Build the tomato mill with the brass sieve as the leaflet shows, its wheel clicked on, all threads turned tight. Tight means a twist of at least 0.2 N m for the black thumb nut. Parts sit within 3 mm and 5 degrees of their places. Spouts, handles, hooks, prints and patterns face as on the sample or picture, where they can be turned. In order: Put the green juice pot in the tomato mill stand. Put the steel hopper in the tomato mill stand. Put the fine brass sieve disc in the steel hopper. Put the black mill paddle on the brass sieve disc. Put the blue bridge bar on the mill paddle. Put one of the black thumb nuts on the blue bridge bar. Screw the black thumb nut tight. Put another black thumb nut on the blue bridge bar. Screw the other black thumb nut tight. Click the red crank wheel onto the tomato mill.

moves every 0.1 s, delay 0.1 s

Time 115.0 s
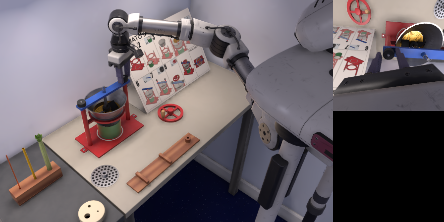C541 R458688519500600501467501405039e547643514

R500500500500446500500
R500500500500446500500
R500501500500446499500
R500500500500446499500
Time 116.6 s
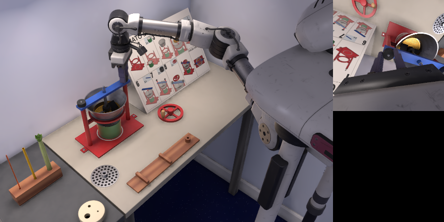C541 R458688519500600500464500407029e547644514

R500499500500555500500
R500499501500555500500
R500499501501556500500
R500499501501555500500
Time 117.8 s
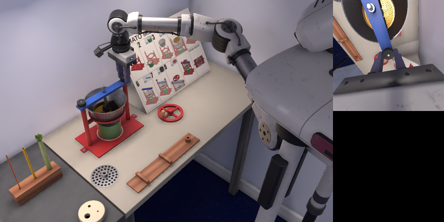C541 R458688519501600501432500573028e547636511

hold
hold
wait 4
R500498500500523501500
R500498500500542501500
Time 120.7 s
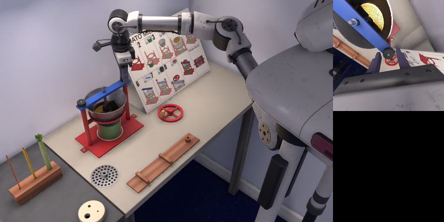C541 R458686519500600500468500595041e548633510

R526490507500493500500
R538505510500490500500
R544521510500488500500
R545531511500487500500e546512516
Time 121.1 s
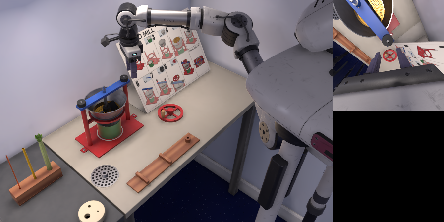C541 R470685522500600501458500591044e563632514

R544533511500486500500e544514513
R543534510500486499500e542516510
R542536510500486499500
R538540509500486500500
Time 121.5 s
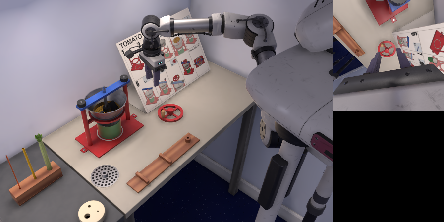C541 R488699527500600501440499580044e581638519

R533542508500487500500
R524540506499489499500
R514536504499492499500
R506528502500494500500
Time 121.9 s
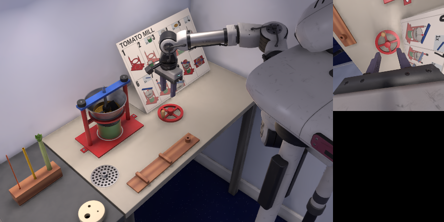C541 R500714529500600500428500570044e590645521

R503520500501496500500
R501512500500498500500
R500508500500499500500
R500505500
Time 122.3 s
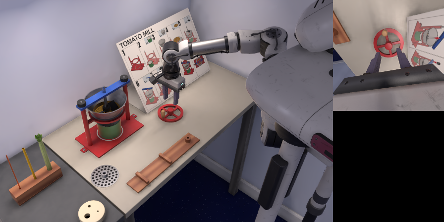C541 R502724530500600500424500565044e591650522

R500503500
hold
hold
hold
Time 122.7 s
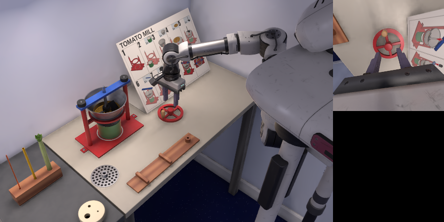C541 R502725530500600500423500564044e591650522

R500506500
R500514500
R499522500
R499526500500499500500
R500523500
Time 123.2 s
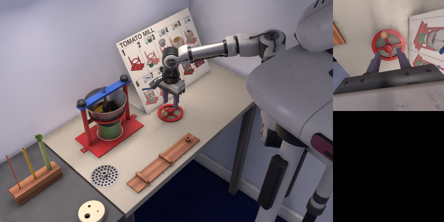C541 R502731530500600500423500564044e590652522

R500518500
R500509500
R500503500
hold
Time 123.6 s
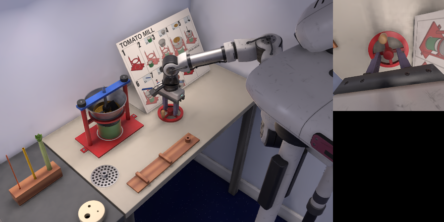C541 R502738530500600500423500564044e589656523

R500500500500500500460
R500500500500500500460
R500500500500500500460
R500500500500500500464
hold
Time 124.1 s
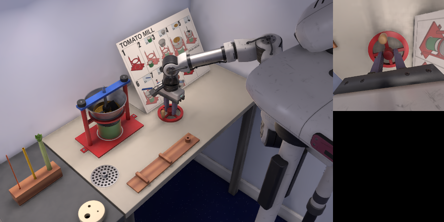C541 R502738530500600500423500564027e589656523

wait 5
R500494500500498500500
R500486500500495500500
R501474498500486500500
R501464495500477499500
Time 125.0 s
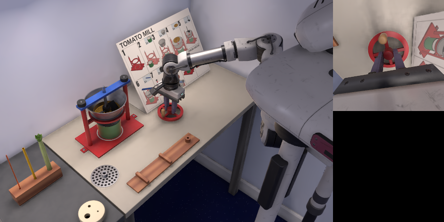C541 R502736530500600500421500561027e589655523

R501456490500468500500
R501452485499463500500
R499454480499461500500e503485496
R495457476500460499500e497490498
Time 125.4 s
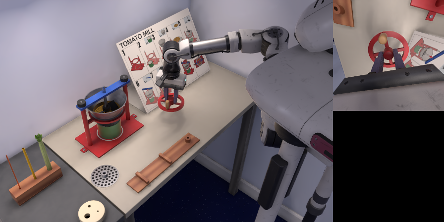C541 R502718526500600500403500522027e592647521

R490461474500459499500e491489498
R485464473500459500500e485491499
R480468474500460500500e479494500
R476470475499460500500e474495500
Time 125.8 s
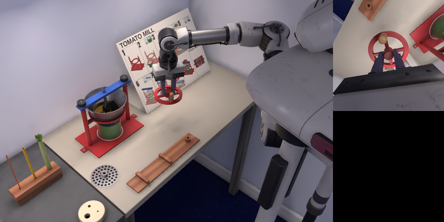C541 R498701515501600501407501464027e589643520

R473472477499460500500
R470473479500460500500
R467474482500460500500
R464475484500459500500
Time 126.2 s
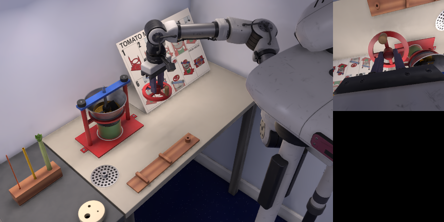C541 R486688505501600500449501414027e572640519

R462478487500459500500
R460479489500460500500
R457480492500460500500
R455482495500460500500
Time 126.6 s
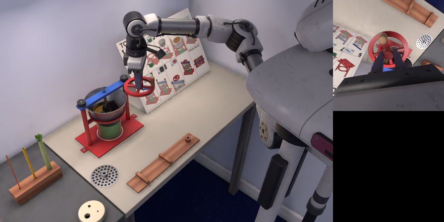C541 R469678499501600500505500400027e553640515

R453485498500460501500
R453488502500462501500
R459494504500468500500
R468499506500475500500
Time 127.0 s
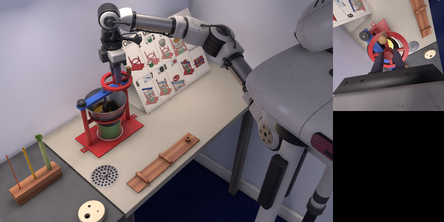C541 R450672499501600500558499418027e534640505

R479504507501483501500
R487507506501490501500
R494507503500495501500
R498506501500498500500
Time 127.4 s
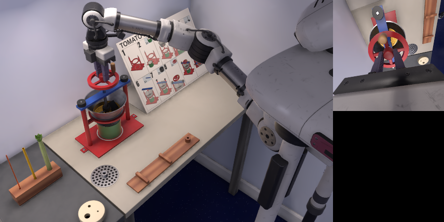C541 R442674501501600500574500433027e528641502

R501505500
R501503500
hold
R500500500
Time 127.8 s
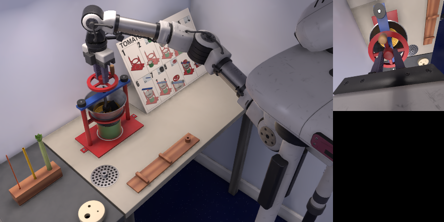C541 R441676501501600500575500434027e528642502

hold
R500500500
R500501500
R500504500
R500507499
R500509499
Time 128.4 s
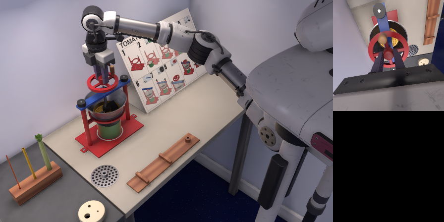C541 R441677501501600500575500434027e528642502

R500509500
R500509501
R500508500
R500508500
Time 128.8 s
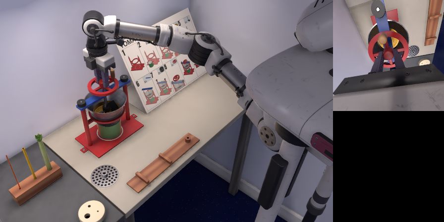C541 R441681501501600500575500434027e529644503

R500507500
hold
hold
R500505500
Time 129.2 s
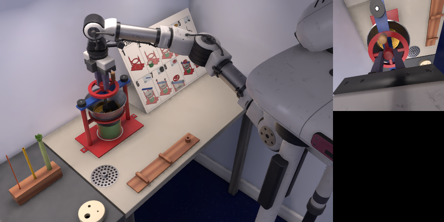C541 R441683501500600500575500434027e529646504

R500508500
R499511500
R499515500
R499518500
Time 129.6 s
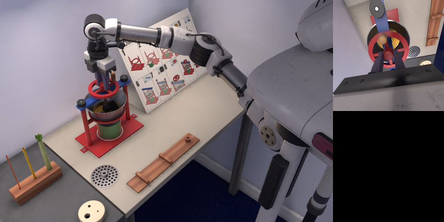C541 R441683501500600501575500434027e529646504

R499520500
R499520501
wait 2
R499515500
R499511500
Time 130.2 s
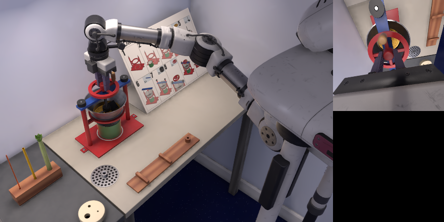C541 R441684501500600501575501434027e529646505

R499506500499500499500
R499500500
R500497500
R500494500
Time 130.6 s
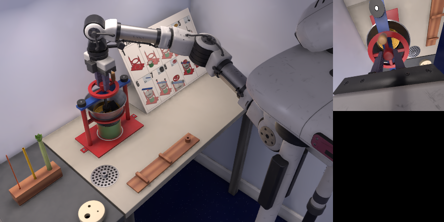C541 R441684501500600500575500434027e529646504

R500493500
hold
hold
hold
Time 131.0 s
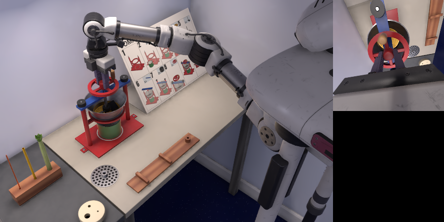C541 R441682501500600500575500434027e529645504

R500504500
R500508500
R500510500
R500510500
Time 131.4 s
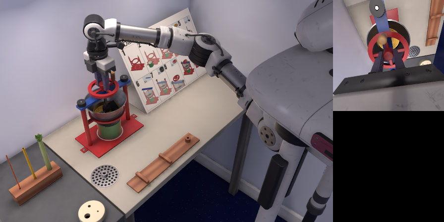C541 R441684501500600500575500434027e529646504

R500514500
R500519501
R500523501
R499526501
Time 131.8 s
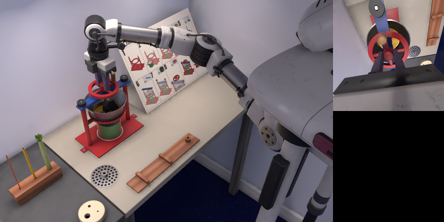C541 R441684500499600501575501434027e529646505

R499527501
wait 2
R499521501
R499516501
R499510501
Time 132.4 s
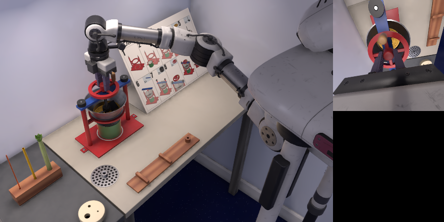C541 R441684500499600501575501434027e530646505

R499503501
R500498500
R500494500
R500493500
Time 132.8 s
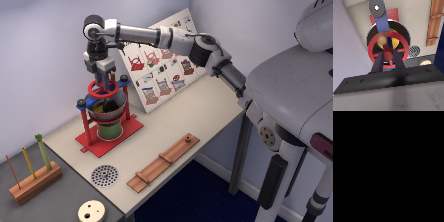C541 R441683501501600500575499434027e529646504

hold
hold
R500499500
hold
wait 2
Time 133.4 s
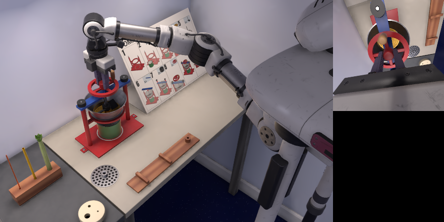C541 R441682501500600500575500434027e529645504

R500499500
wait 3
R500501500
R501503500
R501504500
R500504500
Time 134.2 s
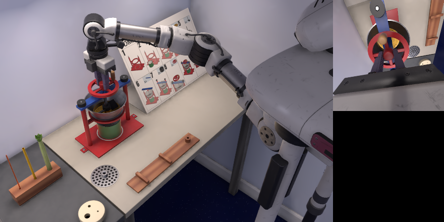C541 R441683501500600500575500434027e529645504

hold
hold
hold
R500500500500500500517
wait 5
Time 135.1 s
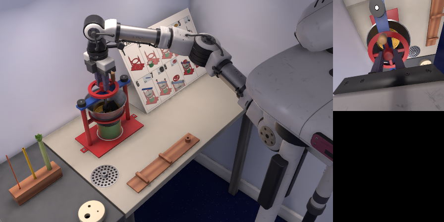C541 R441684501500600500575500434027e529646504

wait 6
R500501500
hold
hold
R500495500
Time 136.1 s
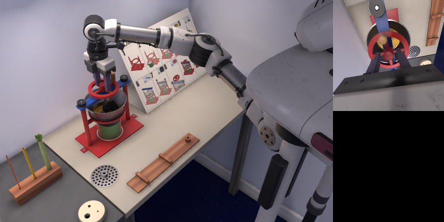C541 R441684501500600500575500434044e529646504

R500487500
R501474499
R503464497
R513465488
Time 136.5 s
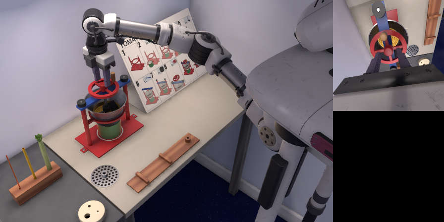C541 R442674500500600500575500434044e528641502

R525474477
R534485469e526494515
R537492466
R536497467
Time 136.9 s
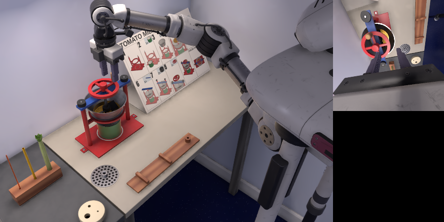C541 R452667491500600500575500434044e535637505

R533497471
R524498479
R515499486
R507500493
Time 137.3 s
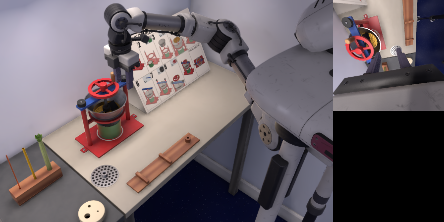C541 R465665480500600500575500434044e545636510

hold
hold
hold
hold
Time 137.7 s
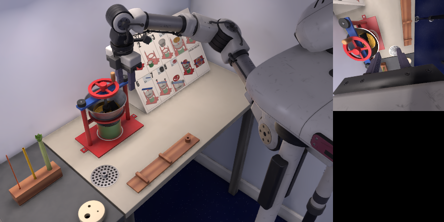C541 R465665479500600500575500434044e545636510

hold
hold
hold
hold
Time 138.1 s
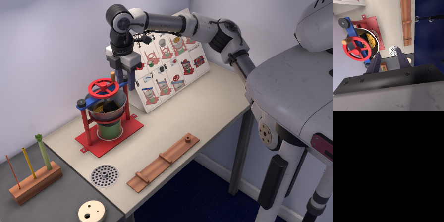C541 R465665479501600500575500434044e545636510

done
